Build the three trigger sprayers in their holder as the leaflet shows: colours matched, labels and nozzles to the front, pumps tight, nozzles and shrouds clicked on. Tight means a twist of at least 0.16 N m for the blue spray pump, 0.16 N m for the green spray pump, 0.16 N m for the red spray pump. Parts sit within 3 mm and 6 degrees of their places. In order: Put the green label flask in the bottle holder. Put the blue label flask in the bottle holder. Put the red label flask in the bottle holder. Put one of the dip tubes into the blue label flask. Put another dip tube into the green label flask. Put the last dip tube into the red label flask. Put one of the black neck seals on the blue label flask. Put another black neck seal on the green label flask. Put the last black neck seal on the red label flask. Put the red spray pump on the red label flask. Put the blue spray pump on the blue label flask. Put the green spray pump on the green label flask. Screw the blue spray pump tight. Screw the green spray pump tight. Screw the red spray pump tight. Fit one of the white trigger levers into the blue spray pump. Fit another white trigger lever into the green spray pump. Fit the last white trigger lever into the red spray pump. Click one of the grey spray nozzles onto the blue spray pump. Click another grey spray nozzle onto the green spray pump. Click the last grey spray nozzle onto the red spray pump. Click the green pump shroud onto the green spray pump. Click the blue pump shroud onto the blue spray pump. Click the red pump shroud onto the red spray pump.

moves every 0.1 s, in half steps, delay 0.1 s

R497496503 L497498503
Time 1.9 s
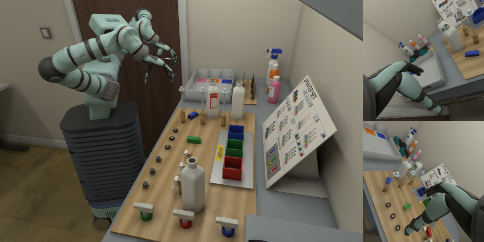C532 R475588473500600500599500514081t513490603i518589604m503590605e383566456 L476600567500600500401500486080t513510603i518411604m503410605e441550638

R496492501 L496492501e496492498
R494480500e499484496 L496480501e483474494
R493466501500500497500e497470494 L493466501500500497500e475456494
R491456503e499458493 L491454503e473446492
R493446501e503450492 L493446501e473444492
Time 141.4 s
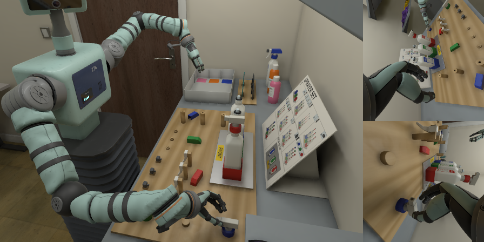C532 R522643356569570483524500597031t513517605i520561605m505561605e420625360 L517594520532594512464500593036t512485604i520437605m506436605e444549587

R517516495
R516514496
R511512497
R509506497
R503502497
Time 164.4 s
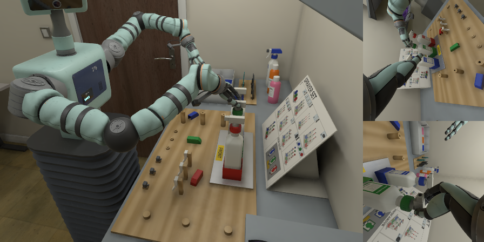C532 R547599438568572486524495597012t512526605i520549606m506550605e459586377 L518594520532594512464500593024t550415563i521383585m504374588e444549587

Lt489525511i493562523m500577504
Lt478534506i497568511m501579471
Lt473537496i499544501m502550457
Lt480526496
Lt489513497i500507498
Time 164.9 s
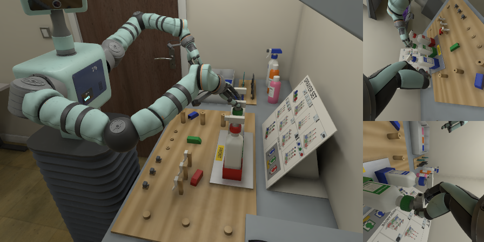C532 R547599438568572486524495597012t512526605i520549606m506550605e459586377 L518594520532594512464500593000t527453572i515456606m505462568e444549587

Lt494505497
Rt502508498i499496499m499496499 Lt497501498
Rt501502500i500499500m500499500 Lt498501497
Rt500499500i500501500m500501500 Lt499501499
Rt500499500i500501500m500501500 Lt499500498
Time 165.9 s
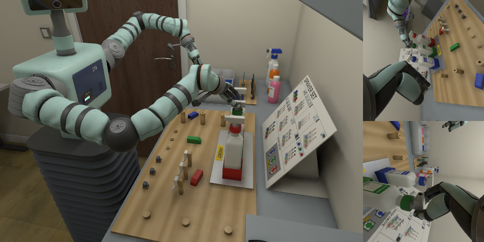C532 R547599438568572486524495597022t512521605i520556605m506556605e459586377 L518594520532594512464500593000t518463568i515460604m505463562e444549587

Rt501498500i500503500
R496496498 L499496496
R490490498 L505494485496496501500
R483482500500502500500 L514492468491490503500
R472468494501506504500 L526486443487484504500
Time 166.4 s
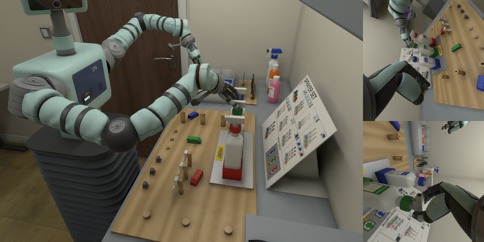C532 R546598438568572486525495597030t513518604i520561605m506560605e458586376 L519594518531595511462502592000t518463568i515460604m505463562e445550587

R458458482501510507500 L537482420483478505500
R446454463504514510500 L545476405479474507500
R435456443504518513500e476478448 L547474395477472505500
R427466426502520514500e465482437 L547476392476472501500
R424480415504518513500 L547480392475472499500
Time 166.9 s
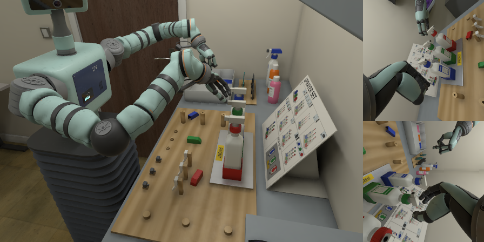C532 R533588429560577480537495593030t513518605i520561605m506560605e455581367 L531589494523597500442514580000t518463567i515460604m505463562e467562576

R423490410504516513500 L547492395475472499500
R425496409504516513500 L545504399476472498500
R425500409503514511500 L539520413477476497500
R426504408503514511500 L530530430482480495500
R426506408504514510500 L519534457487486495500
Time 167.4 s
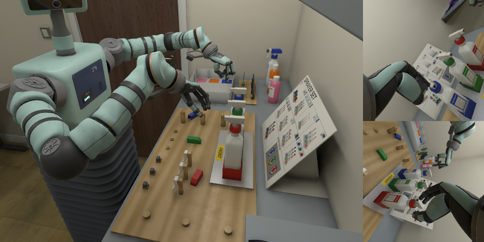C532 R510587401548584474552497585030t513518605i520561605m506560605e432577342 L544592465525595484423530557000t518463567i515460604m505463562e486572553

R425508409504514510500 L508532479493492498500
R426510410505514511500 L499522493
R427510412505514511500e395482462 L497512500
R427512409505516511500e389476470 L499504501500500497500
R432514411507518513500
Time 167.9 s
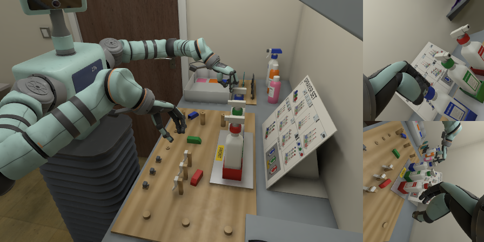C532 R492590379538588473562497578030t513518605i520561605m506560605e409573331 L545598462526595482422532553000t518463567i515460604m505463562e487577551

R438512418508520514500
R448508431507520513500
R463506452505516511500
R478502474505512509500
R490500490
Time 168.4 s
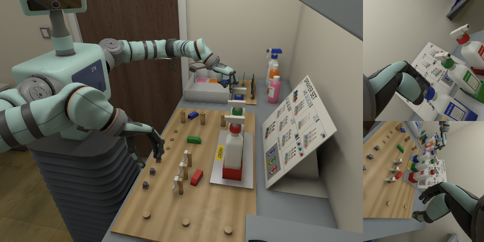C532 R478594360524593474574499567030t513518605i520561605m506560605e384561329 L545598462527595482422533553000t518463567i515460604m505463562e487577551

hold
hold
hold
R496496501
hold
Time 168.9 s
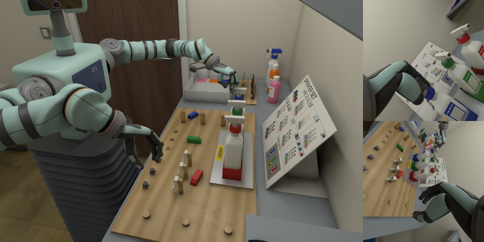C532 R477594360523594474575500566030t513518605i520561605m506560605e383559330 L545598462527595482422533553000t518463567i515460604m505463562e487577551

hold
L498498504
hold
hold
L500496503
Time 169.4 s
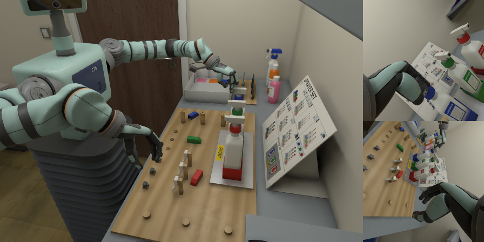C532 R477594360523594474575500566030t513518605i520561605m506560605e383559330 L545598462527595482422533553000t518463567i515460604m505463562e487577551

L500496506
L500496508
L501498516
L502498523
L505498528
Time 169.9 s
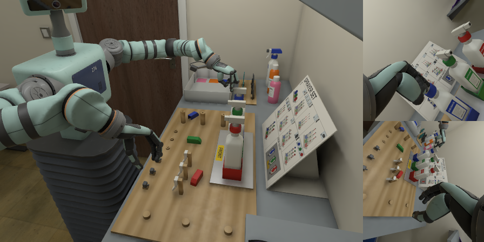C532 R477594359523594474575500566030t513518605i520561605m506560605e383559330 L546598465527595482422533553000t518463567i515460604m505463562e487577552

L510500534
L525500535e494492511
L539498529
L551498510i499498501
L553500489
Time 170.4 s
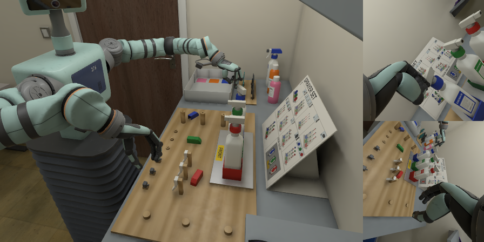C532 R477594360523594474575500566030t513518605i520561605m506560605e383559330 L553598472527595482422533553000t518463567i515462604m505463562e485576556

L541500464i499497501
L521498447i499496501
L493498446i499497501
L463496452i500499500
L444496476i499498501
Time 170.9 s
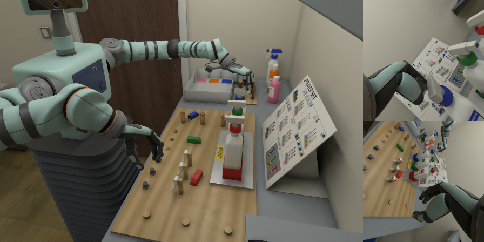C532 R478594359523594474575500566030t513518605i520561605m506560605e383558330 L558599460527595482422532553000t518463567i514458605m505463562e490577543

L438496501i500501500
L448498530
L466500551i501506498
L496500559
L521500554i501504499
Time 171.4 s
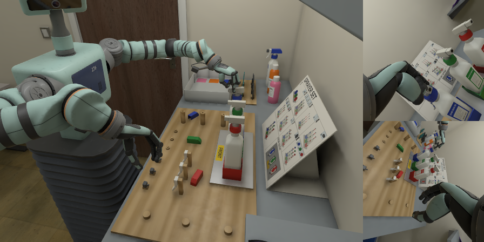C532 R477594359523594474575500566030t513518605i520561605m506560605e383558330 L548599467527594482422533553000t518463567i515461604m505463562e485577554

L544498538
L555498514
L551500484
L538498459i499497501
L511498445
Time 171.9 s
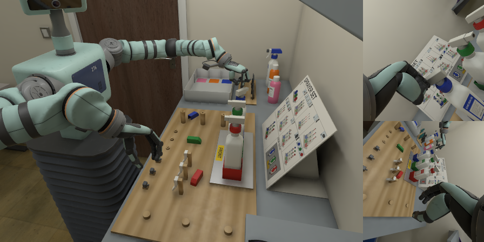C532 R477594360523594474575500566030t513518605i520561605m506560605e383559330 L559599469527595482422532553000t518463567i515463603m505463562e487577551

L486498444i499497501
L459496459
L441496479
L442498503
L451498521e486494535
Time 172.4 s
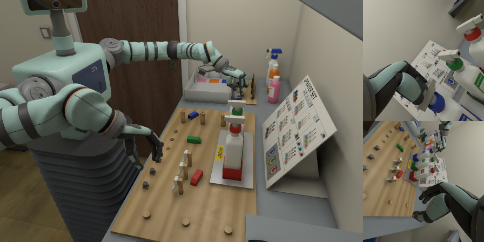C532 R477594359523594474575500566030t513518605i520561605m506560605e382558330 L551600459527594482422533553000t518463567i514457606m505463562e489578546

L464498532i500503499
L477498531i501504499
L487496527
L492498524
L495498524i500504499
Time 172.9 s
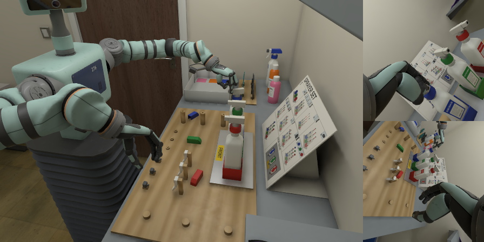C532 R477594359523594475575500566030t513518605i520561605m506560605e383559330 L545600465527594482422533553000t518463567i515457606m505463562e485577554

L495496524i500505498
L497496523
L499496520i500506498
L501496518
Li501508498
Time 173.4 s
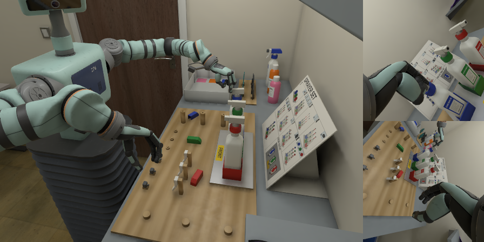C532 R477594359523594475575500566030t513518605i520561605m506560605e383559330 L544600467527595481422533554000t518463567i514454606m505463562e484577556

Li501509497
hold
Li501511497
Li501511496
Li501510496
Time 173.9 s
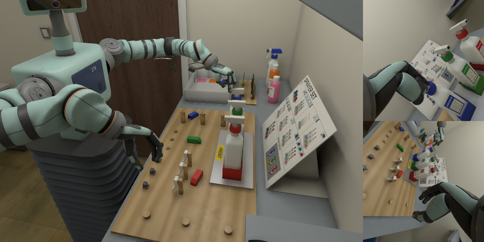C532 R477594359523594475575500566030t513518605i520561605m506560605e383558330 L544600468527595481422533554000t518463567i514457605m505463562e484577557

Li502511496
hold
L500496508i502511496
L500496503i501511495
L500494494
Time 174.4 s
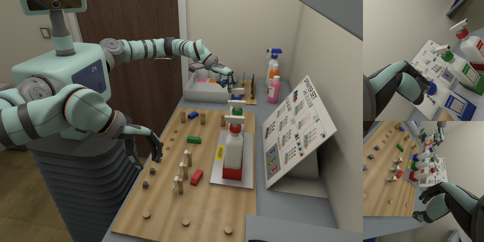C532 R477594359523594475575500566030t513518605i520561605m506560605e383558330 L545600468527595482422533553000t518463567i516459605m505463562e484577556

L499492487i500509496
L498482480
L498470474i499501500
L493462460i498497502
L487458446i498496501
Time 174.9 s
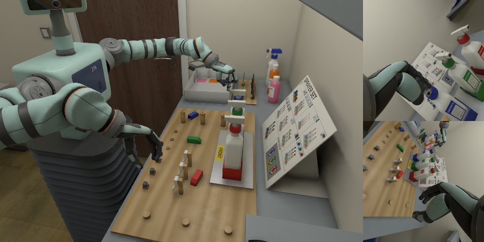C532 R477594360523594474575500566030t513518605i520561605m506560605e383559330 L544596462527595482422533553000t518463567i517466602m505463562e487575552

L481468425500500500500i499497501
L477482409
L480500415
L481516430
L486524456
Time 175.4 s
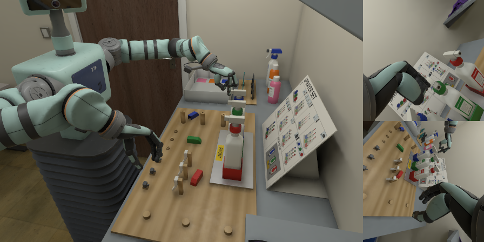C532 R477594359523594474575500566030t513518605i520561605m506560605e383559330 L539593439527595482422532553000t518463567i515463604m505463562e493574531

L492526480
L496518496
L499510501
L497504503
hold
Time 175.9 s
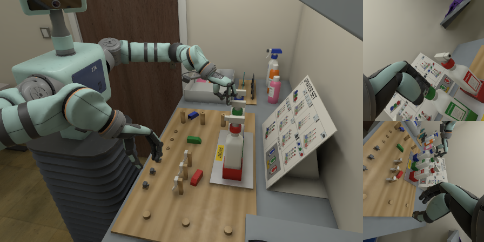C532 R477594360523594474575500566030t513518605i520561605m506560605e383559330 L538598435527595482422532553000t518463567i515463604m505463562e494577528

hold
hold
hold
hold
hold
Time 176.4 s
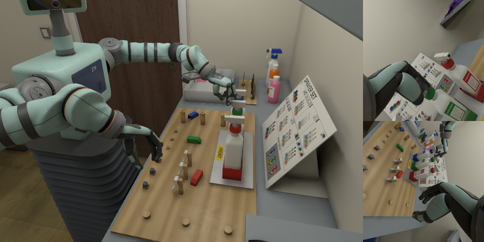C532 R477594359523594474575500566030t513518605i520561605m506560605e383559330 L538598435527595482422532553000t518463567i515463604m505463562e494577528

L501498504
L504498507
L507498513
L508498517
L508498526
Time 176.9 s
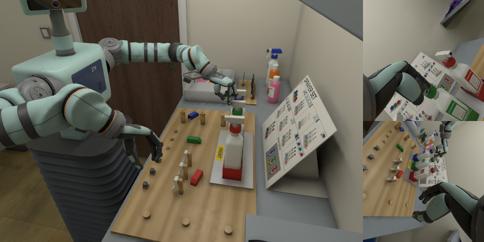C532 R477594359523594474575500566030t513518605i520561605m506560605e383559330 L540598437527595482422532553000t518463567i515463604m505463562e493577529

L508498531
L516498534
L530498535i499498501
L545498524i499496501
L555500506i499497501
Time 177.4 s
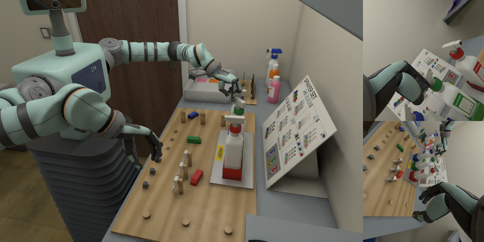C532 R477594359523594474575500566030t513518605i520561605m506560605e383559330 L546598444527595482422532553000t518463567i515463604m505463562e492577535

L549500479i499495502
L534498457i499496502
L506498445i499496501
L479498446i499498501e504494458
L454496463i500499500
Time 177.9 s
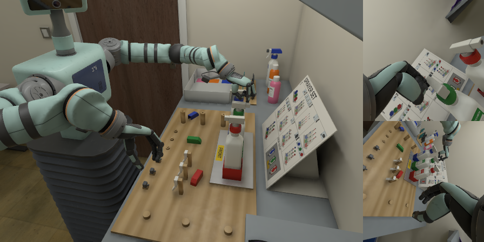C532 R478594359523594474575500566030t513518605i520561605m506560605e383558330 L553599434527595482422532553000t518463567i514458605m505463562e494576522

L438496487i499498501
L443498518
L456498544
L483498558
L510500560i501504499
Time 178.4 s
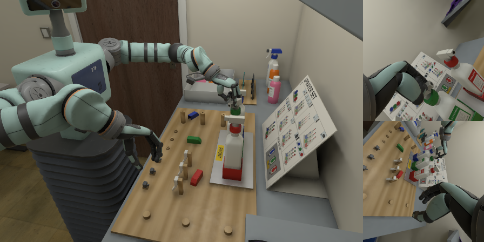C532 R477594359523594475575500566030t513518605i520561605m506560605e383558330 L542599437527594482422533553000t518463567i513453606m505463562e494577528

L537498548i501505499
L560500534i500504499
L559500499i500503499
L547500469i500501500
R499498499500502500500 L521498447
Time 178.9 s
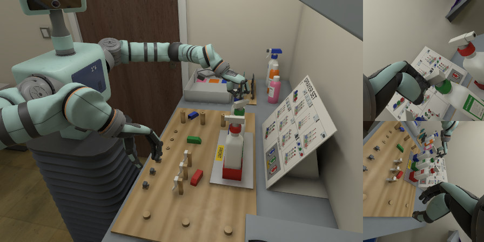C532 R477594360523594474575500566030t513518605i520561605m506560605e383559330 L553599443526595482422532553000t518463567i515463604m505463562e493577532

L490496440i500499500
L462496454
L444496473i500499501
L442496500
L449498521i499499500
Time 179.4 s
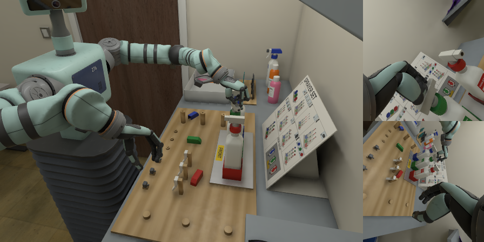C532 R477594359523594474576500565030t513518605i520561605m506560605e383558330 L545600432527595482422533553000t518463567i514458605m505463562e494578523

L462498530e496498534
L475496532i500504499
L484496529i501505498
L491498525i500502499
L495498524
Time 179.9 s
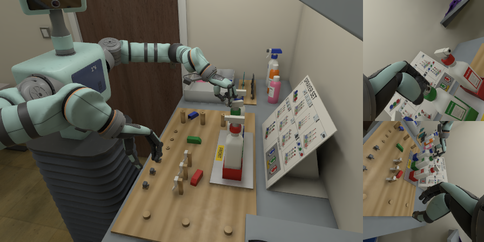C532 R477594359523594474576500565030t513518605i520561605m506560605e383558330 L539600438527594482422533553000t518463567i514458605m505463562e493578530

L499498525i500504499
L501498524i501506498
L502498523i501506498
hold
Li500508497
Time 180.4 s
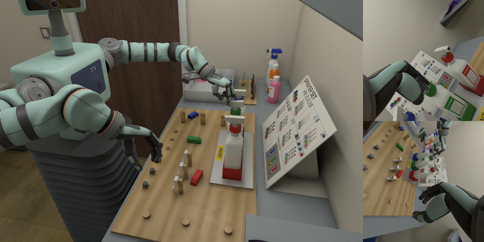C532 R477594359523594474576500565030t513518605i520561605m506560605e383559330 L538600440527595481422533554000t518463567i515455606m505463562e492578534

Li500509497
Li501510497
hold
Li501508497
Li500508497
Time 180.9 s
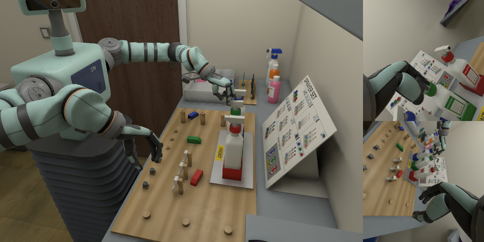C532 R477594359523594474576500565030t513518605i520561605m506560605e383559330 L538600441527595481422533554000t518463567i515458605m505463562e492578535

Li500508497
Li500506498
hold
L501496513i500506498
L503496509i500507497
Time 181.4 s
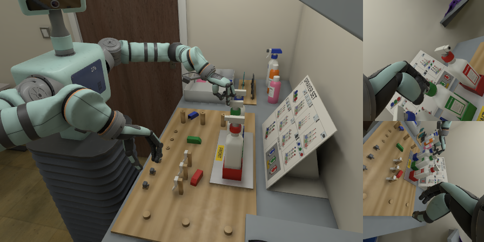C532 R477594359523594474576500565030t513518605i520561605m506560605e383558330 L538600441527595481422533554000t518463567i514458605m505463562e492578535

L503496503i501508497
L502496496i501508497
L500490489
L498478480
L494466467i501504498
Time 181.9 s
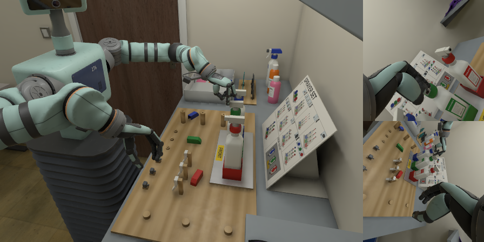C532 R477594360523594474576500565030t513518605i520561605m506560605e383558330 L539599439527595482422532553000t518463567i515464603m505463562e493578532

L488460453i499498501
R497498500 L482464434i499495502
L479474417i499497501
L478490413i500497501
L479510426
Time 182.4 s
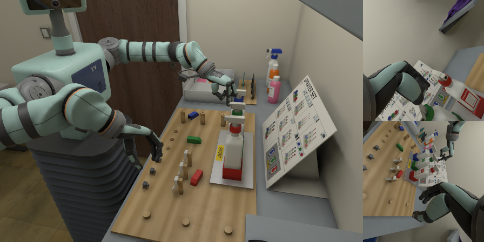C532 R477594359523594474576500565030t513518605i520561605m506560605e383558330 L535591421527595482422532553000t518463567i515462604m505463562e494573516

L484522446
L491526470
L495522489
L497516500e500502494
L497508503
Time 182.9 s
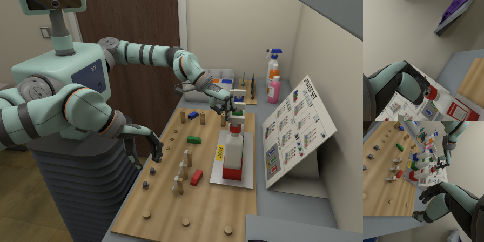C532 R477594360523594474576500565030t513518605i520561605m506560605e383558330 L533597409527595482422532553000t518463567i515460605m505463562e493575504

L497500503
hold
hold
hold
hold
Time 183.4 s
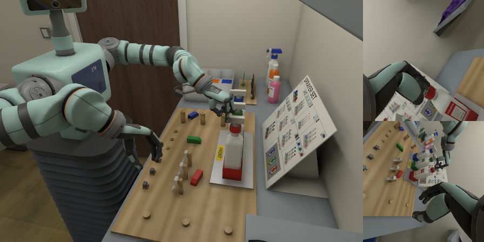C532 R477594359523594474576500565030t513518605i520561605m506560605e383559330 L532598409527595482422532553000t518463567i515460605m505463562e493575504

hold
hold
L498498504
hold
L498496504
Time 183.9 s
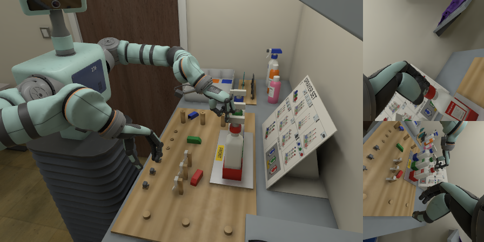C532 R477594359523594474576500565030t513518605i520561605m506560605e383559330 L533598410527595482422532553000t518463567i515460605m505463562e493575504

hold
hold
L500496506
L500494508
L500494517
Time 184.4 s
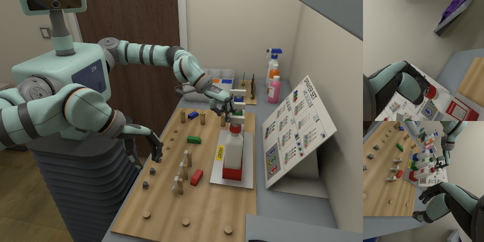C532 R477594359523594474576500565030t513518605i520561605m506560605e383559330 L533598410527595482422532553000t518463567i515460605m505463562e493575505

L501496524
L508496531
L515496536i500501500
L529498533i500501500
L543498525
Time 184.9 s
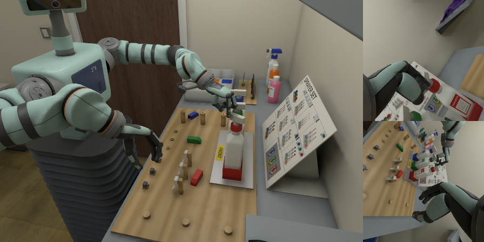C532 R477594359523594474576500565030t513518605i520561605m506560605e383559330 L536598417527595482422533553000t518463567i515460604m505463562e494575510

L552498506i499499500
L550498483
L534498460i499498501
L513498447i499495502
L484498449i499498501
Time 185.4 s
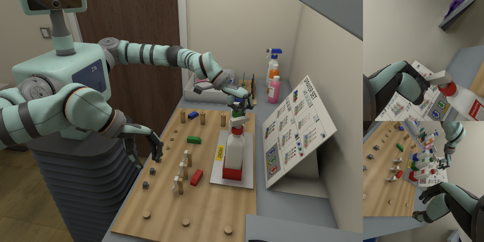C532 R477594360522594474576500565030t513518605i520561605m506560605e383559330 L548598413526595482422532553000t518463567i515462604m505463562e493574504

L459496459i499498501
L442498483
L439498508
L451498536e509506541
L473498556i500503499e511502553
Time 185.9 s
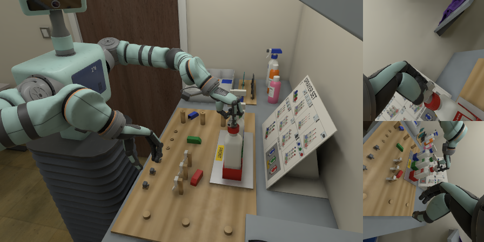C532 R477594359523594474576500565030t513518605i520561605m506560605e383558330 L536599407527594482422533553000t518463567i514457605m505463562e492576500

L501498559
L526498553i500502499
L546498534
L555500508
L550498480i500499501
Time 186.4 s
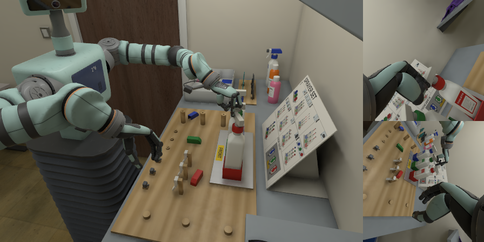C532 R477594360523594474576500565030t513518605i520561605m506560605e383559330 L543599418527595482422532553000t518463567i515464603m505463562e494576510

L535498456
L507498446i500497501
L480498447i499496501
L457498464i499497501
L441496484i499498501
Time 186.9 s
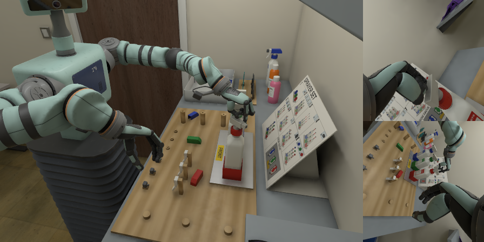C532 R478594359522594474576500565030t513518605i520561605m506560605e383559330 L545600407526595482422532553000t518463567i515460604m505463562e492575498

L442496508e504504516
L453498526i500503499e506502530
L467498532i500503499
L478498529i501504499
L487498527i500502499
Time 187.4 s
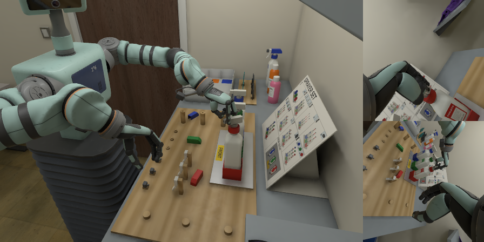C532 R477594360523594474576500565030t513518605i520561605m506560605e383558330 L533600410527594482422533553000t518463567i514459605m505463562e493576503

L492498524
L495498524
L498496527i500502499
L501496524i501505499
L502496520
